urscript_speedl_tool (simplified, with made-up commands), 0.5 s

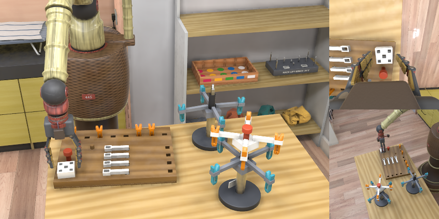R -346 978 1199, 0 100 -1, -99 0 -15, 78. Camera 1059, 0 54 84, 100 0 0

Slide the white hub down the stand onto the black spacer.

speedl(in_tool([0.002, 0.000, 0.041, 0.00, 0.00, 0.00]), a=5)
rq_move(157)
